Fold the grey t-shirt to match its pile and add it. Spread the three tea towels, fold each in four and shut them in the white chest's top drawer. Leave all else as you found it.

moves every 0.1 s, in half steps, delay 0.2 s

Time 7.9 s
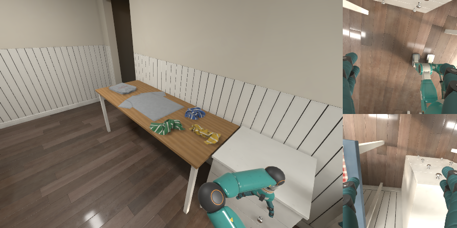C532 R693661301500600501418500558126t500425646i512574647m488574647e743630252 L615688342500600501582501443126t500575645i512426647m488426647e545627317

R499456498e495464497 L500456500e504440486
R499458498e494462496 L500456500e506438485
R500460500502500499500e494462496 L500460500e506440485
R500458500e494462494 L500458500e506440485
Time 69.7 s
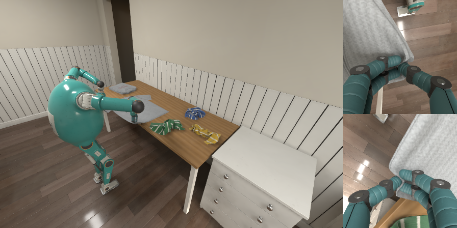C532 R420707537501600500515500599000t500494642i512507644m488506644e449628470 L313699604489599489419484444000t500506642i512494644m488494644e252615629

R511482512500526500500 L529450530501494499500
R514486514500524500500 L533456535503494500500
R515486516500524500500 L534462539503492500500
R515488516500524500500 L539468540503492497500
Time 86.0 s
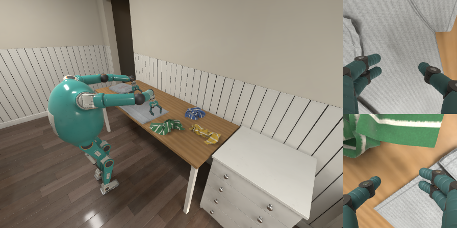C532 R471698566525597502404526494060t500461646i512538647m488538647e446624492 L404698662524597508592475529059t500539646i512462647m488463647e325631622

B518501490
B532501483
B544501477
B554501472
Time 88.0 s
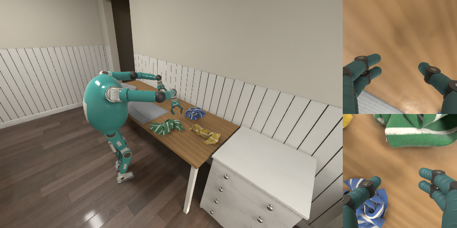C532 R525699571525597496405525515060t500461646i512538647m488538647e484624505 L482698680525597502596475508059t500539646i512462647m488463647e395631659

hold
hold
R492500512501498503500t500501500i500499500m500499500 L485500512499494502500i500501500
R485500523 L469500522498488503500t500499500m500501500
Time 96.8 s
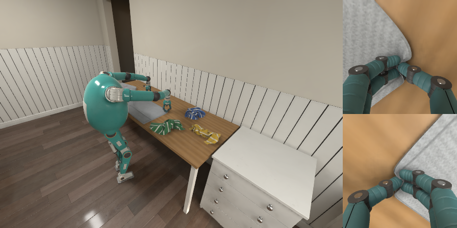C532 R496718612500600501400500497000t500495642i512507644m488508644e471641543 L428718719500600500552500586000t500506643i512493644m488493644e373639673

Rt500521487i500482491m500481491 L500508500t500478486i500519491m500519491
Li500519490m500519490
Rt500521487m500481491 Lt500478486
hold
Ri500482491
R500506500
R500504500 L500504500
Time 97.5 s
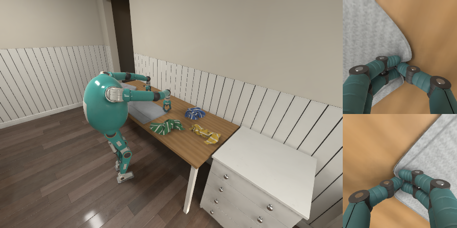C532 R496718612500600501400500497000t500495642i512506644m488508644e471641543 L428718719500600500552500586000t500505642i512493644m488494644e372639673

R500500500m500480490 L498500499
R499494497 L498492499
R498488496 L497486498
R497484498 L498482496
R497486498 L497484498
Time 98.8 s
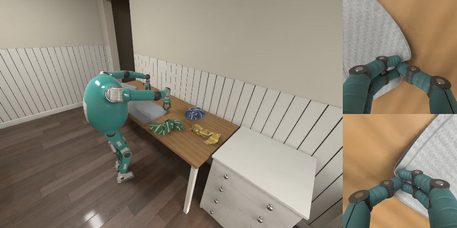C532 R495712611500600500400500497000t500495642i512506644m488508645e473637540 L427711718500600500552500586000t500505642i512493644m488495644e367634677

hold
hold
R498504499 L499504497
L498506499
hold
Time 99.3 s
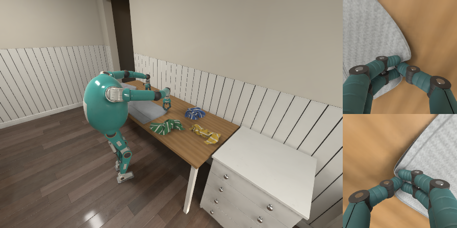C532 R495712611500600500400500497000t500495642i512506644m488508645e473637540 L427711717500600500552500586000t500505642i512493644m488495644e367634677

L500502500
R500502500
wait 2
E506507
E524529
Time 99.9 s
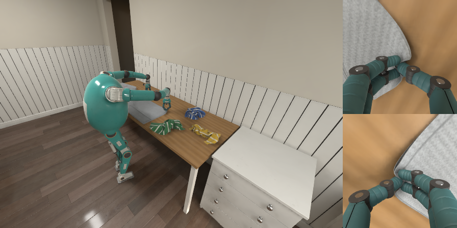C532 R495712611500600500400500497000t500495642i512506644m488508645e473637540 L427711718500600500552500586000t500505642i512493644m488495644e367634677

E548559
E567581
E570584
E554564
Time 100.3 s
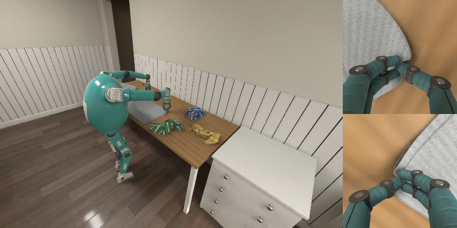C532 R495712611500600500400500497000t500495642i512506644m488508645e473637540 L427711718500600500552500586000t500505642i512493644m488495644e367634677

hold
hold
hold
hold
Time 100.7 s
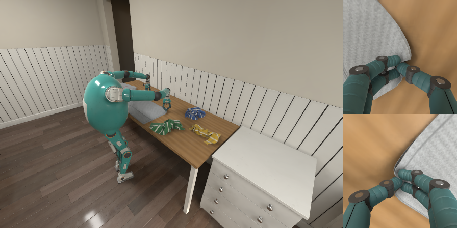C532 R495712611500600500400500497000t500495642i512506644m488508645e473637540 L427712718500600500552500586000t500505642i512493644m488495644e367634677

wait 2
L500498500
R500496500498496501500 L499486498
R499492498498492501500 L498472497500502500500
R499486498500486500500 L494460495
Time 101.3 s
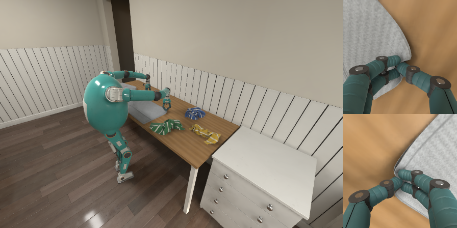C532 R495712611500600500400500495000t500495642i512506644m488508645e473637540 L427710717500600500552500586000t500505642i512493644m488495644e367633677

R498484497500482500500 L491452492500502500500
R496484495500482500500 L488446487500502500500
R494484495500480500500 L484446482500504500500
R492484493500480500500 L479448478500506500500
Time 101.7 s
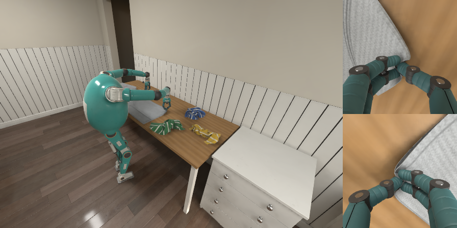C532 R494709610500600500401500485000t500495642i512505644m488508645e474636539 L425702716500600500553500585000t500505642i512493644m488495644e363629679

R491484492500480500500 L474450475498506501500
R489486488498480501500 L469454468498506501500
R489488488498482501500 L468458467500506500500
R489488488500482500500 L464464465500508500500
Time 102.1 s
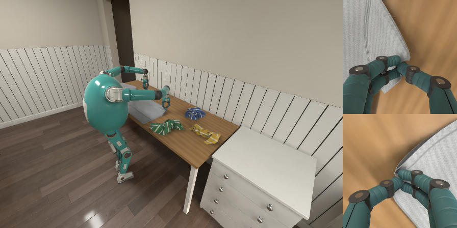C532 R493706609500600500404500471000t500495642i512505644m488508645e476634537 L420691711500600500556500583000t500505642i512493644m488495644e354622681

R486490488500482500500 L461468461498508501500
R486492485500482500500 L460472460498508501500
R485494486501482502500 L462476459500510500500
R488494487500482503500 L459482458498510501500
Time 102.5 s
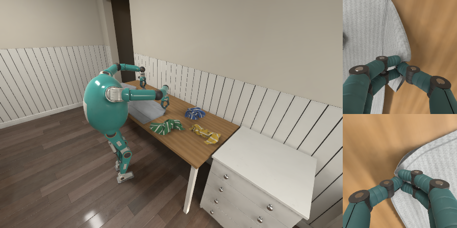C532 R489703605500600500410500456000t500495642i512505644m488508645e478632532 L411682702500600501561500579000t500505642i512493644m488495644e339614682

R485496486498482501500e508490487 L459486458498510501500
R485498486500482500500e508490484 L458490457498510501500
R486498485500484500500 L457492455500508500500
R486498485500484500500 L458494457500508500500
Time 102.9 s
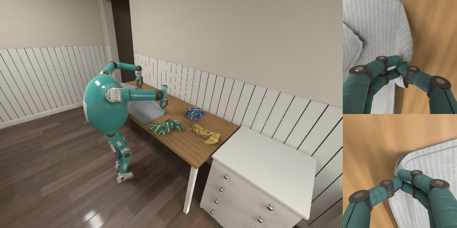C532 R486702602500600500417499444000t500496642i512505644m488508645e480631528 L402679692499600500567500574000t500505642i512493644m488495644e329610681

R484502485500482500500 L455500456498510501500
R484504485500482500500 L455506456498510501500
R486504485498484501500t500521487 L458510457500510500500
R486506485498484501500 L458514457500510500500
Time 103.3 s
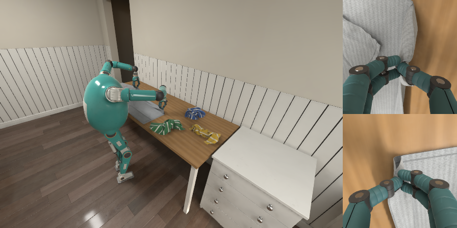C532 R483702599500600500425500434000t500496642i512505644m488508645e481631525 L392679683500600501572500569000t500505642i512493644m488495644e319607679

R485506486500482500500 L459516458498510501500
R485506486500482500500 L459520458498508501500
R488508487500482500500 L460526460500508500500
R488510487500482500500 L461530461500508500500
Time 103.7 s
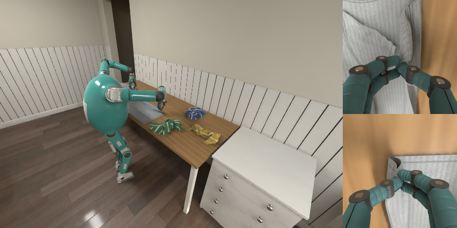C532 R480703596500600500433500426000t500496642i512505644m488508645e481631523 L385682675500600500576500564000t500505642i512493644m488495644e313605677

R486512488500482500500 L463534463498508501500
R487514490500482500500 L465538466498508501500
R490516490500480500500 L466542468500508500500
R492516489500480500500 L470546470500506500500
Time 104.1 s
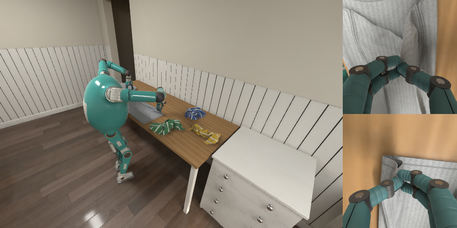C532 R477706593500600500445500416000t500496642i512504644m488508645e482632520 L375690665500600500581500559000t500505642i512493644m488495644e306603674

R493516490500480500500 L474550475500506500500
R492518493498480501500 L479554478
R494518495498480501500 L484556485500504500500
R495518496500482500500 L489554488
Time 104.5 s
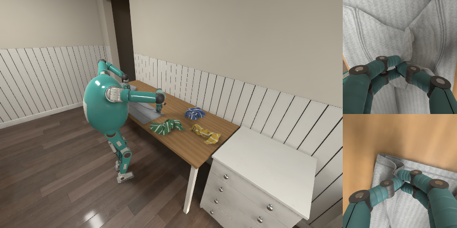C532 R476709592500600500457500410000t500496642i512504644m488508645e482633518 L370699660500600500583500556000t500505642i512493644m488495644e305605674

R498516497501484502500 L491546492
R499512498501488502500e499504496 L494538495e513514508
R500508500500490500500e500496503 L497528500500502500500
R500504500 L500514500
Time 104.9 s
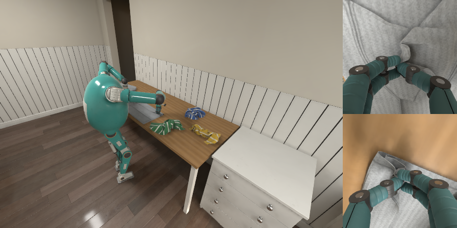C532 R475713591499600500470500405000t500496642i512504644m488508645e482635518 L367711657500600500584500555000t500505642i512493644m488495644e308610676

hold
hold
hold
hold
hold
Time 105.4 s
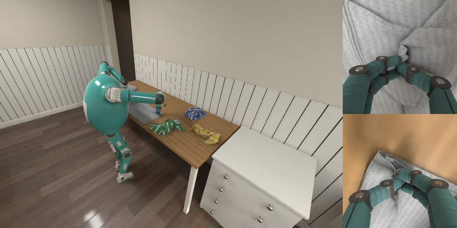C532 R475713591500600499472499404000t500496642i512504644m488508645e482635518 L367712657500600500584500554000t500505642i512493644m488495644e309611677

R500498500 L501498502
hold
L501498502
R501500502
hold
R500500500
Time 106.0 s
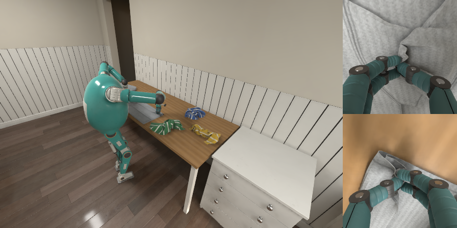C532 R475713591500600499472499404000t500496642i512504644m488508645e482635519 L367712658500600500584500554000t500505642i512493644m488495644e309611676

hold
R498500497 L498500497498500501500
R496500495 L494500492495500504500
R496500495 L491500492495500506500
R495500496 L492500493495498506500
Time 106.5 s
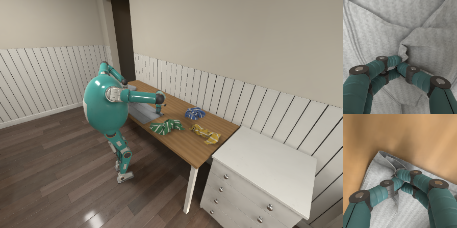C532 R475713591500600499472499404000t500496642i512504644m488508645e482635518 L367712657499600500584501554000t500505642i512493644m488495644e309611676

R494500495 L494500492494498505500
R495500494 L494500492494500505500
hold
hold
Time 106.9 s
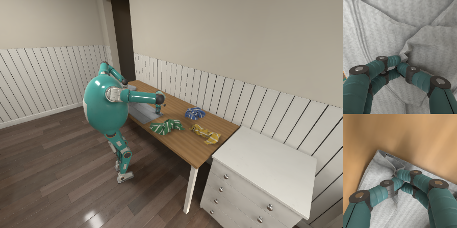C532 R473713589500600499472499404000t500496642i512504644m488508645e482635517 L365712655495600495584507554000t500505642i512493644m488495644e309611677

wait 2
Rt500519488i500486492m500482491 L499500498t500480488i500517492m500516492
R499500498t500516491i500488494m500484493 L496500498498500501500t500483490i500515493m500514493
R498500497t500511495i500493497m500489496 L496500498497500502500t500489494i500510496m500509496
R498500494t500498501i500503501m500499500 L496500498497500502500t500501500i500499500m500499500
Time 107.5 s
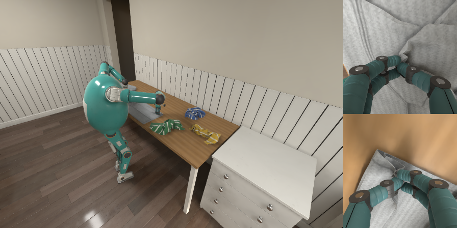C532 R473713589500600499472499404000t500496642i512504644m488508645e482635517 L365712655494600494584508554000t500505642i512493644m488495644e309611677

R498500494t500488503i500511502m500507501 L496500498498500504500t500511503i500492502m500490502
R498500494t500488503i500510502m500507501 L495500496496500505500t500511503i500491502
R498500494t500484503i500513502m500512502 L495500496495500504500t500515503i500488502m500487502
R498500494t500493501i500506501m500506501 L496500498497500502500t500507501i500494501m500494501
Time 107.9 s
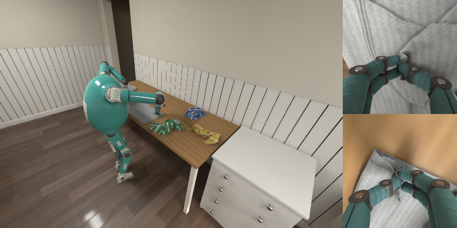C532 R473713588500600500472499404004t500490644i512510645m488511645e482635516 L364712654491599492583512554004t500510644i512489645m488490645e309611677

R498500494t500493500i500508500m500508500 L496500498497500502500t500508500i500492500m500492500
R499500496t500497500i500504500m500504500 L496500495495500504500t500503500i500496500m500496500
R499500496t500494500i500507500m500507500 L495500496495500504500t500507500i500493500m500493500
R498500494t500496500i500504500m500504500 L495502496498500504500t500504500i500496500m500496500
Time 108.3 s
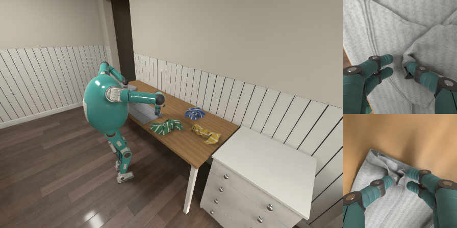C532 R472713587500600500472499404025t500478645i512520647m488520646e482634515 L362712654489599489583515554025t500522645i512480647m488480647e310611677

R498500494t500494500i500506500m500506500 L496502498498500504500t500506500i500494500m500494500
R499502496t500497500 L496500498497500502500
R499500496t500496500i500505500m500505500 L497500500497500502500t500504500i500495500m500495500
Rt500497500i500503500m500503500 L497500500i500497500m500497500
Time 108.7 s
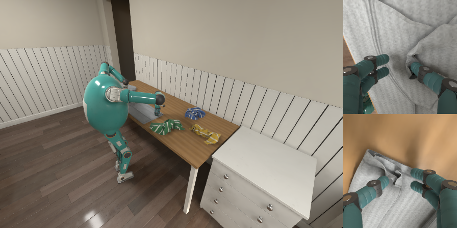C532 R472713586500600500472499404037t500472645i512526647m488526647e483634514 L362712653486598486583519553037t500528645i512474647m488474647e310612677

L499500498
Lt500501500
hold
hold
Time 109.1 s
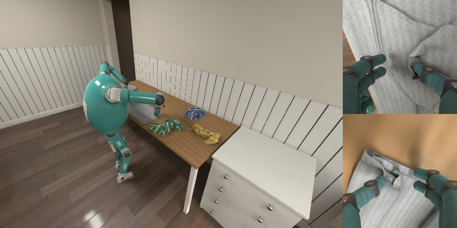C532 R472713585500600499472499404044t500469645i512530647m488530647e483634513 L361712653486598485582520553043t500531645i512470647m488470647e310612677

R498496494 L496494495
R495490486 L492486493
R495480486 L494476492
R496474491 L496470495
R499470496 L500468497
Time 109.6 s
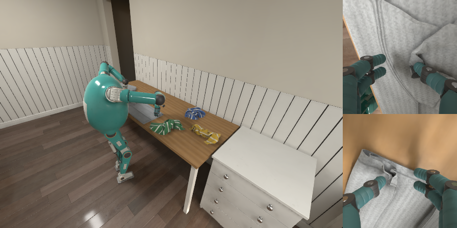C532 R471711583500600500472500404044t500469645i512530647m488530647e483633511 L360709651486598485582520553044t500531645i512470647m488470647e308610676

R501468502 L503466498
R502464509 L509464498
R503464510 L510466500
R504472512 L510474500
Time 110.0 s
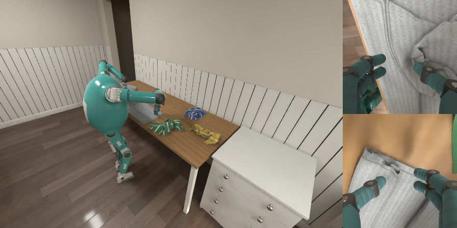C532 R471704583500600500472499404044t500469645i512530647m488530647e484629511 L361702651486598485582520553044t500531645i512470647m488470647e306606675

R503482510 L508482501
L506490501
hold
hold
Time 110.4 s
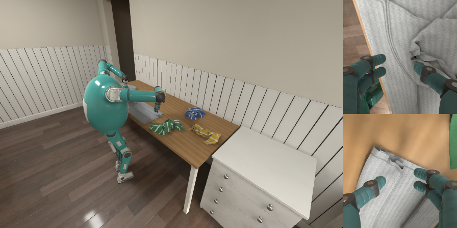C532 R472699585500600499472499404044t500469645i512530647m488530647e484627512 L362698651486598485582520553044t500531645i512470647m488470647e306605674

hold
L508502507498492501500t500501500i500499500m500499500
L517502512496484501500t500503500i500497500m500497500
L526504518496474501500
L530506520494466502500t500504500i500496500m500496500
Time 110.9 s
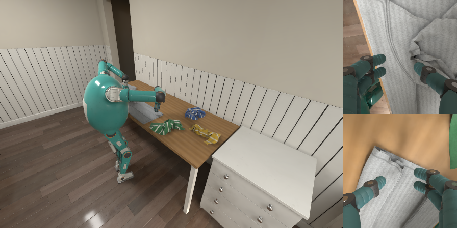C532 R472699585500600499472499404044t500469645i512530647m488530647e484627512 L363697652485598485581521555044t500531645i512470647m488470647e307606675

L532508519494462502500
L529512518494462502500t500504500i500496500m500496500
L522516516494462502500
L518516514495464504500t500503500i500496500m500497500
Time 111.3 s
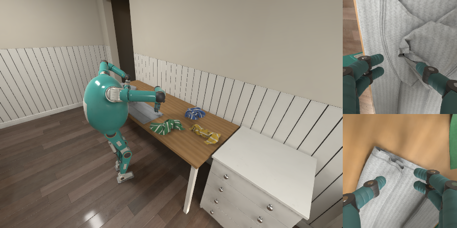C532 R472699585500600499472499404044t500469645i512530647m488530647e484627512 L370699656489597477563525573052t500535645i512466647m488466647e310609677

L513518510495466504500
L510522510494470502500m500498500
L506532508t500501500
L506540505500496500500
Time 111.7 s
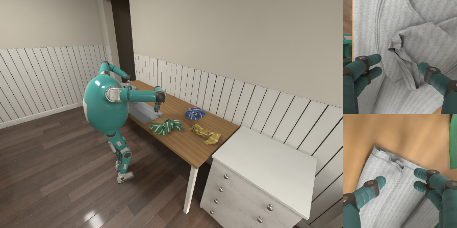C532 R472699585500600499472499404044t500469645i512530647m488530647e484627512 L374702658493595471544529585058t500538645i512463647m488463647e312610678

L504536502e518512507
L501524502
L500512500
R499502498
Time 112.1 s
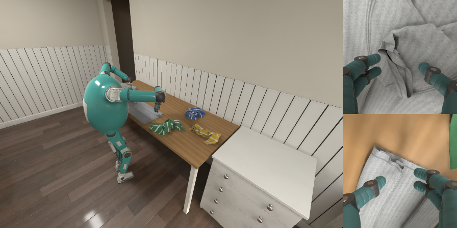C532 R472699585500600499472499404044t500469645i512530647m488530647e483627512 L375710659495595469537531588060t500539645i512462647m488462647e315614679

hold
hold
hold
Le497506500
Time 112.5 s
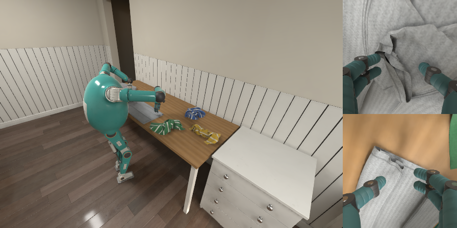C532 R472699585500600499472499404044t500469645i512530647m488530647e483627512 L375711659495595469537530588060t500539645i512462647m488462647e315614679

Le487514500
Le484520499
L500500500e489520498
L501496502e488516497
